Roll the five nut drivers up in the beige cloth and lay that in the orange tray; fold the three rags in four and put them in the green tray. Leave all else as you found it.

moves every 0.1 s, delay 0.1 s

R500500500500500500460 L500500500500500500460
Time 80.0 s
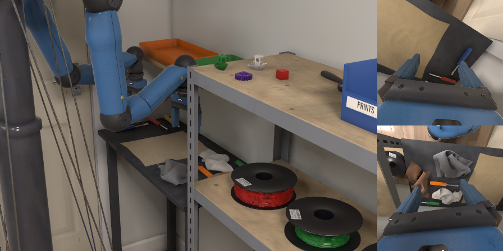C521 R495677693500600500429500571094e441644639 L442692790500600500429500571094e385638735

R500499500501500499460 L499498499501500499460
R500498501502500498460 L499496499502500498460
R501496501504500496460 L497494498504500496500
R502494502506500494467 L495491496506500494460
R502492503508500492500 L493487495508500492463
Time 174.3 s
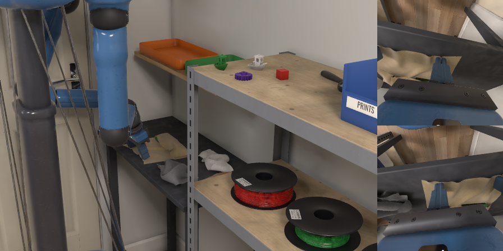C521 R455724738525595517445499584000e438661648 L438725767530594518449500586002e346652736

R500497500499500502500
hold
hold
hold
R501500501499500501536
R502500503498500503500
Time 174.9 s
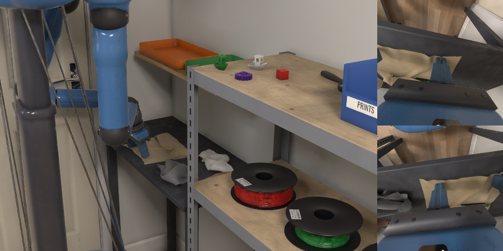C521 R455724738523596516445499584000e438661649 L438725767530594518449500586002e346652736

R502502504498501504500
R502503504498501504500
R501504503498501502500
R500505501
hold
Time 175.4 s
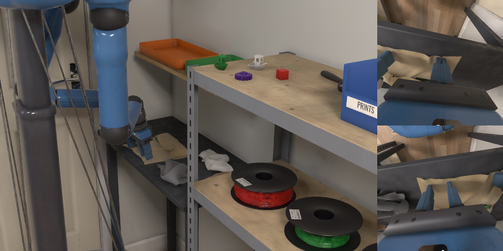C521 R456725739518597512446499584036e438661653 L438725767529594518449500586002e346652736

R500501500
hold
hold
hold
R500502500
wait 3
R501503500
hold
R500502500
hold
hold
R500502500501500500494
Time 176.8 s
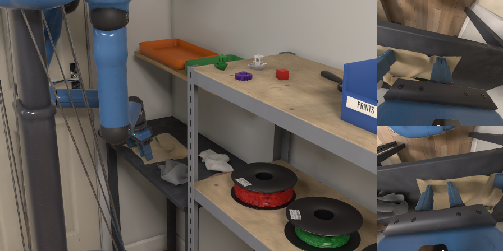C521 R456725739519597512446500584036e438661653 L438725767530594518449500586002e346652736

hold
hold
hold
hold
R500503501500500501494
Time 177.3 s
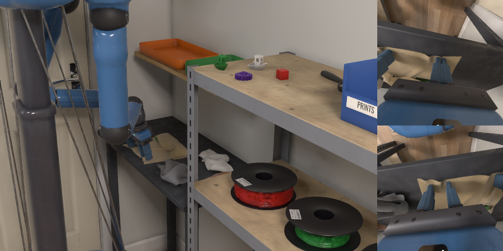C521 R456725739519597513446499584030e438661653 L438725767530594518449500586002e346652736

hold
R500502500500500500494
hold
R500502500501500500494
hold
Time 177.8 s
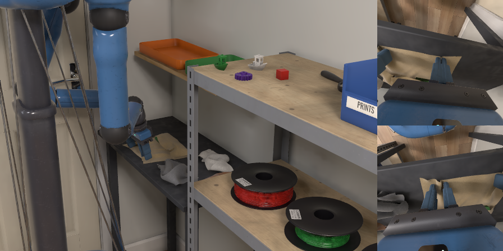C521 R456725739519597513446499584013e438661653 L438725767530594518449500586002e346652736

R500502500500500500495
hold
R500502501500500500497
hold
hold
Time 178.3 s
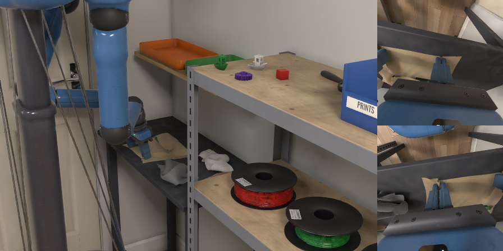C521 R456725739519597513446499584007e438661653 L438725767530594518449500586002e346652736

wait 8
R502498500 L502498500499500501500
R504493501500501500500 L504494502
R507486504 L509487504498501502500
R511481505499501501500 L512481506497501504500
R515480507498501502500 L515480508497500505500
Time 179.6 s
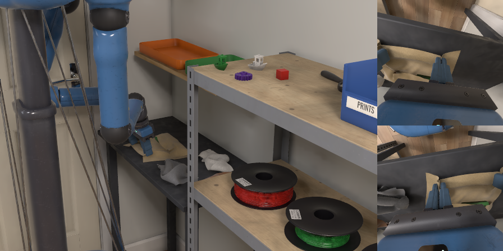C521 R459720741518598512447499585007e439661654 L442719769526595515450500587002e351654736

R518482509497501504500 L518482510497500506500
R521485511497500505500 L521486512497500506500
R522489512496500505500 L522490512496500506500
R522493511496500505500 L522494512496500507500
R521496511497500505500 L523496513496500507500
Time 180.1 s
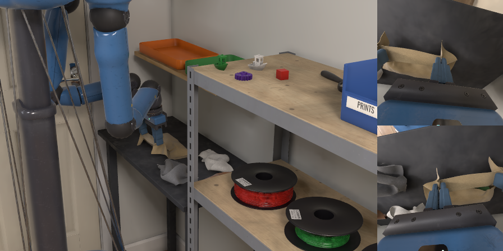C521 R470712746509599506448500585007e442660667 L453713775515599508450500587002e370659741

R520499510498501503500 L523499512497500506500
R519501510498501503500 L522500512497500506500
R519501510498501503500 L521501512496500506500
R519501510497501504500 L521501512496500507500
R519502511496500506500 L521502511496500508500
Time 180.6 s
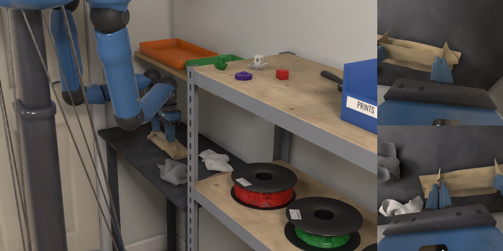C521 R481713752502600501449500586007e449657678 L465713782502600501450500587002e391660750

R520503511496500507500 L521503511495500508500
R520504511495500508500 L520504512495500508500
R520505511495500508500 L520505511495500508500
R519507510495500508500 L518507510496500508500
R516508509496500507500 L516508509496500507500
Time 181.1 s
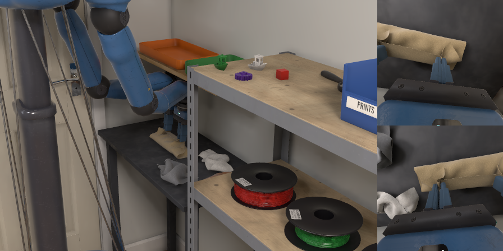C521 R492716758486599492449500586007e461648694 L477716788486599492450500587002e412655759

R512506506497500505500 L512506506497500505500
R507504503498500503500 L507503504498500503500
R503501502
L500500500
hold
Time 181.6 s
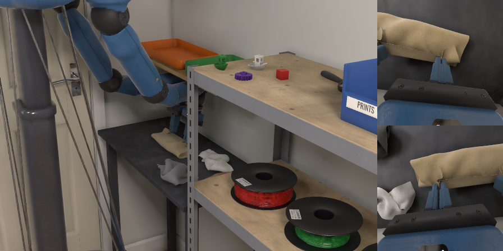C521 R496718760481597489449500586007e467642700 L480718790480597488450501587002e420652763

hold
hold
hold
hold
L500499500
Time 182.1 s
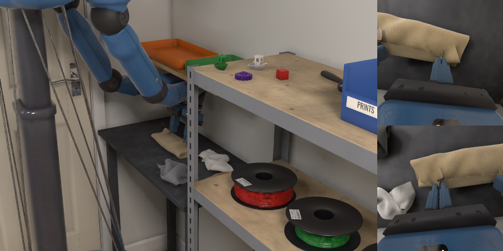C521 R496718760481597489449500586007e467642700 L480718790480597488450501587002e420652763

hold
R502501500501500500500 L502500502
R504501502501500499500 L504502503501499499500
R505501503501500498500 L505502504
R505501503501500498500 L505502504501500499500
R503501501501500499500
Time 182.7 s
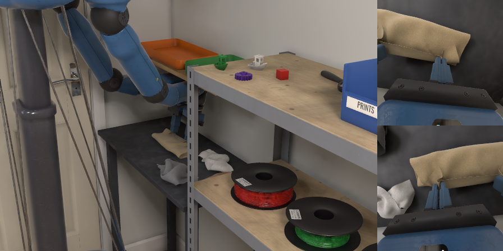C521 R497718761483598490449500586007e467642701 L482718791481598489449500586002e421651764

hold
L500499500
R500500500
hold
R500500500500500500529 L500500500501500500528
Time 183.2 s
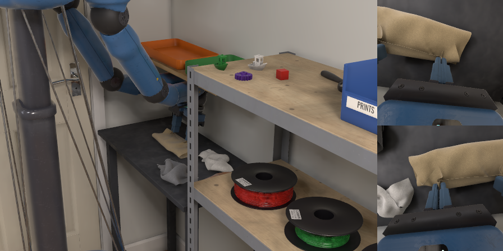C521 R498719762483598491450499586007e467642701 L483718791482598489449500586002e421651764

hold
L500500500500500500500
hold
hold
hold
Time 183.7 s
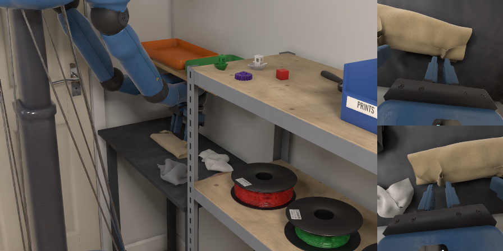C521 R498719761483598491450499586036e467642701 L483719791482598490449500586030e421651764

hold
hold
R501499501501500499500 L501499501501500499500
R504498501501500497500 L503498502502500497500
R506497502502500495500 L505497504502500496500
R508496504504500494500 L506496505503500495500
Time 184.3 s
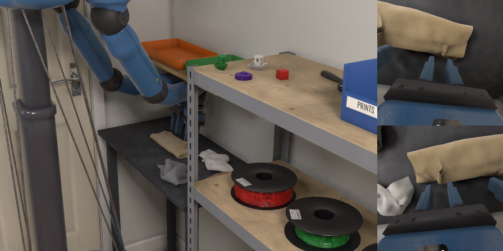C521 R500718762487599493449500586036e467643700 L484718793486599492449500586030e421652764

R509496504504499494500 L507495506504501493500
R509495504504497493500 L508495506504503493500
R510494504505496493500 L509495507504504493500
R510495503505496493500 L508494507504504493500
R510495503504496493500 L507494506503504494500
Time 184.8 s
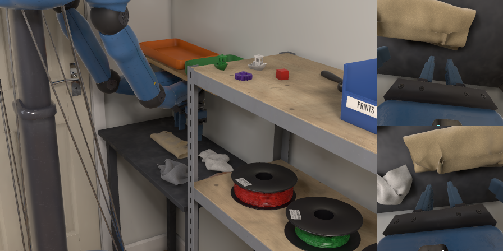C521 R505715764500600501445499584036e464646696 L489715796499600499454500589030e417653762

R508494504504496494500 L508495506503504494500
R506495503503497495500 L506496505503503495500
R505497502502498496500 L504497503502502497500
hold
hold
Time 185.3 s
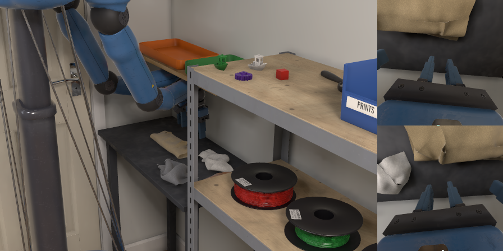C521 R508713766508599506441500581036e463648694 L491713798506600503458499591030e416654762

hold
R496499497500501500526 L496499498500499499532
R491499494500502500500 L491498495500498499500
R484498491501504500500 L483498490501496498500
R478496487501506499500 L477497486501494497500
R474496485501506498500 L474497484502494496500
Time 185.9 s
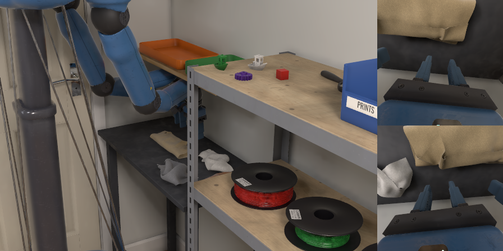C521 R503713763509599507445499583057e458652688 L486713795508600504454500589055e407657757

R474497485502504496500 L473497484503496495500
R475498485503502495500 L474498484504498494500
R477499486504501494500 L477499486504499494500
R483499490504500494500 L483499490503500495500
R490500494502500496500 L490499494502500496500
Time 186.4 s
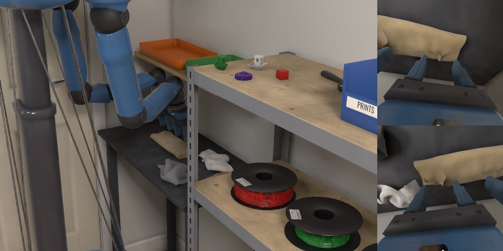C521 R489711755518598511449499586062e447658674 L472711787518598511449500586062e388661748

R496500497 L496500497
hold
R500501500
hold
hold
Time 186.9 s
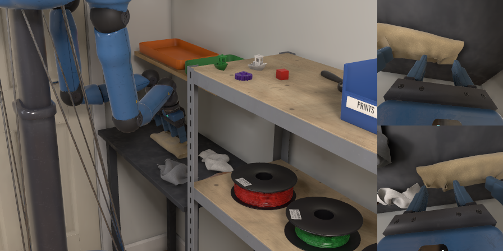C521 R488711754520597512449500586062e446658672 L471711786521597512449500586062e385661747

hold
R502500502501500499466 L501501501501500499465
R504502505501500498500 L504503503501500498500
R506504509501500497500 L506505505501500497500
R508505512502500497500 L508506507502500497500
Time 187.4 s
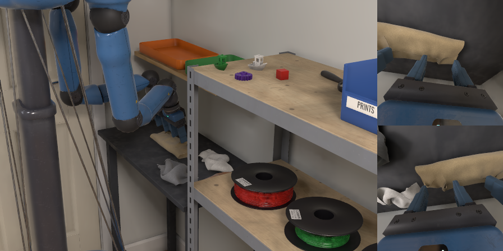C521 R489712755522597513449500586046e446658674 L472712787523596513449500586048e385661747

R508506511502500497500 L508508506502500497500
R507507508502500498500 L508509505502500498500
R505509505501500499500 L506509504501500499500
R504509503 L504509502
R502507502 L502507501
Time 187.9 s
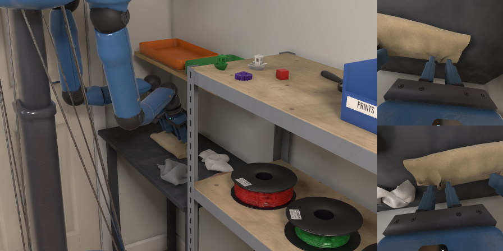C521 R493716760526595516450500586028e448657677 L476717790526595516449500586027e388661748

R501504501 L501505501
R500502500
hold
hold
R500500500
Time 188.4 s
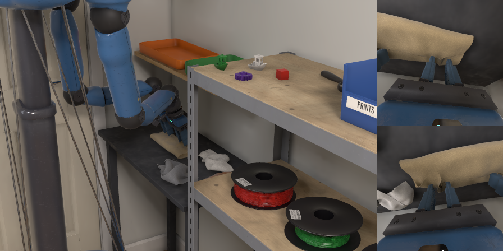C521 R493718760526595516450499586028e448657677 L476719790526595516449500586027e388661748

R500500500500500500494 L500500500500500500494
hold
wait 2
L500500500500500500494
R500500500500500500494
L500500500500500500494
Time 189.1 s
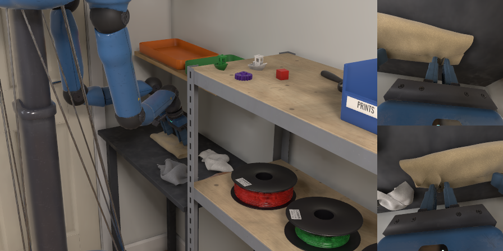C521 R493718760526595516450500586016e448657677 L476719790526595516449500586016e388661748

R500499500500500500494
L500499500500500500497
R500500500500500500497
L500500500500500500497
R500500500500500500497
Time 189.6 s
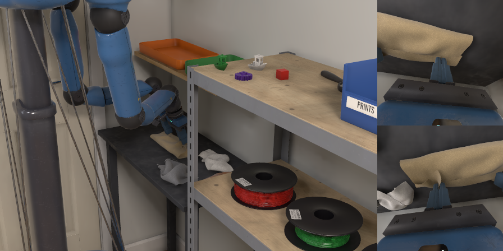C521 R493718760526595516450499586004e448657677 L476719790526595516449500586000e388661748

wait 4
R500500500500500500504
L500499499499500501530
L500498498498500504500
L501497499497500505500
L501498500498500503500
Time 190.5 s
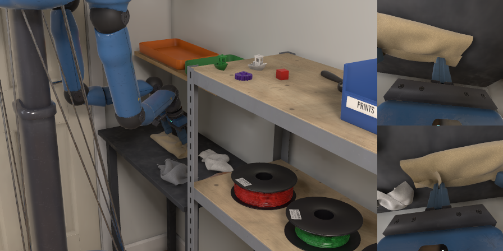C521 R493718760526595516450500586002e448657677 L476719790523596514449500586008e391660749

hold
hold
hold
L500500499499500501500
L501501499499500502500
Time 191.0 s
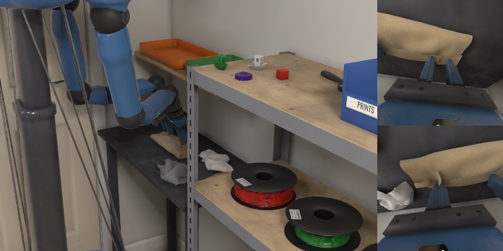C521 R493718760526595516450500586002e448657677 L476718790521597512449500586030e392660750

L501503499499500502500
L501504499498500503500
L500503499498500503500
L499503499498500503500
L500499500500500500500
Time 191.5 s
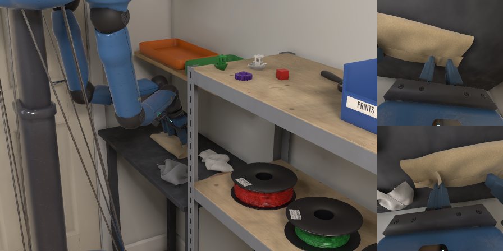C521 R493718760526595516450500586002e448657677 L477720789516598509449500586030e395660751

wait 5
L500500500
hold
L499501500
hold
hold
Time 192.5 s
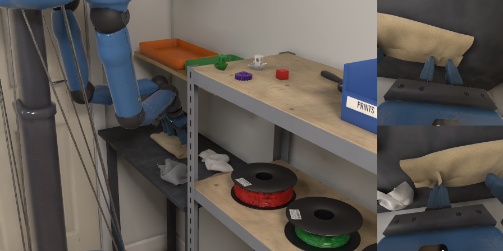C521 R493718760526595516450500586002e448657677 L477720789516598510449500586030e394660751

L500500500
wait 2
L500500500500500500494
hold
L500501500
L500501500500500500494
L500500500
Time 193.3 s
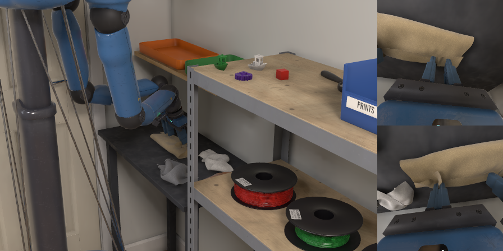C521 R493718760526595516450499586002e448657677 L477720789517598509449500586019e394660751

L500500500500500500494
hold
L499500500500500500496
hold
L500500501501500500497
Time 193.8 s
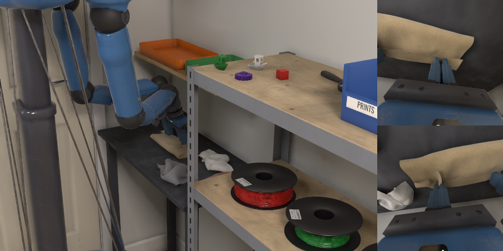C521 R493718760526595516450499586002e448657677 L477720789517598509449500586008e394660751

hold
L500501500
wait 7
L500500500
hold
hold
hold
hold
L500501500
hold
L500500500
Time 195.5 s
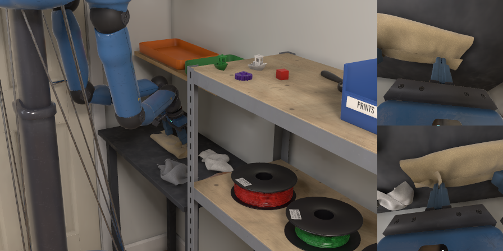C521 R493718760526595516450499586002e448657677 L477720789517598510449500586000e394660751

hold
hold
hold
hold
hold
L500501500
hold
hold
hold
L500500500
hold
hold
L500501500
hold
hold
hold
L500500500
hold
L500501500
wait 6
L500500500
hold
hold
hold
R501500500499500502500 L502501500499500501500
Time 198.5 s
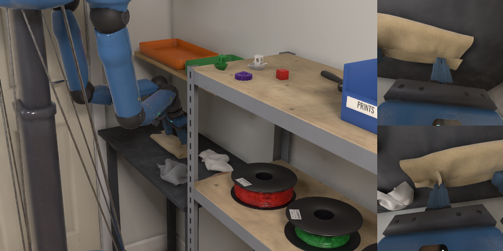C521 R493718760526595516450499586002e448657677 L477720789517598510449500586000e394660751

R503499501498500503500 L503501501498500503500
R505500503497500505500 L505501503497500504500
R506500504496500507500 L507502504497500504500
R507501503496500507500 L507504504497500505500
R507502503496500507500 L507505504497501505500
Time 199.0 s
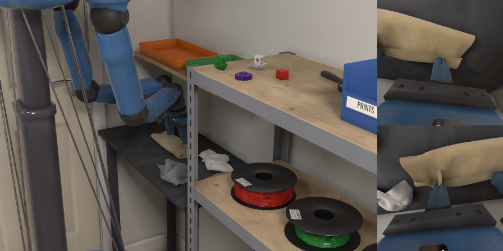C521 R495718761517598511450499586002e453654683 L479721791510599506449500586000e402659755

R507502503496500507500 L506507504497501505500
R508503504495500507500 L506510504498500505500
R509504504495500507500 L506513504498500504500
R501501501500500500500 L501501501500500500500
L503499502
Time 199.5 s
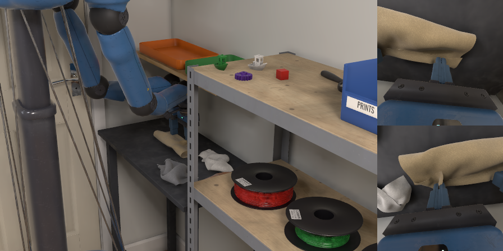C521 R499720763505600504450500586002e458651690 L482721792504600502450500586000e408657757

hold
hold
hold
hold
hold
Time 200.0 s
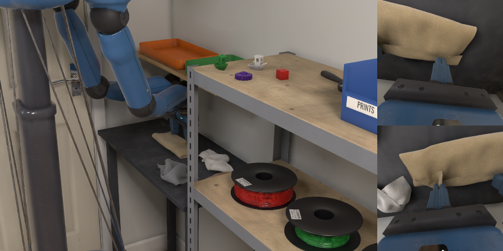C521 R498719763508600505450500586002e457651689 L483721792504600503450500586000e408657757

hold
hold
hold
R500498500 L499496500500500500536
R500497500 L499492501
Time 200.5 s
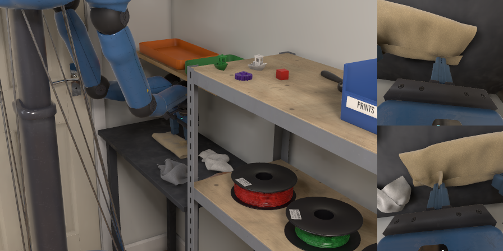C521 R498719763508600505450500586002e457651689 L483721793504600502450500586000e408657757

R499495499500500499500 L497488503501500499500
R497492498 L494485506502501497500
R495490497501500498500 L487486512502504495500
R493490495502500497500 L480489519503506495500
R490490494502500497500 L476491523503507494500
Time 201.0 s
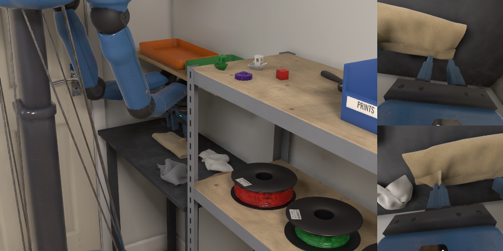C521 R497716762511599506450500586002e454653686 L478714797510599505453500588036e401659756

R488491493502500497500 L475493523503507493500
R486492491502500496500 L474496519503507494500
R483493488503500495500 L474497514503507494500
R478494486503500494500 L474497509503507494500
R476495484503500494500 L474497505503507494500
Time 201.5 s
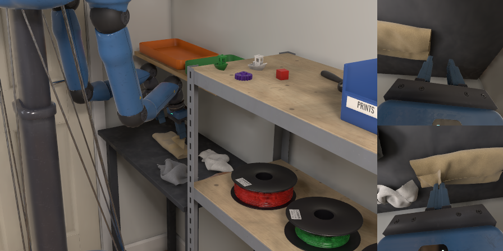C521 R489711757519598511450500586002e447658674 L464711807523597508466501594036e389661750

R475497483503500495500 L476497502502506495500
R475499484503499495500 L480497500502505496500
R475501485503499495500 L484498497502504496500
R476503484503499496500 L486498495501503496500
R476505484502499497500 L488498495501503497500
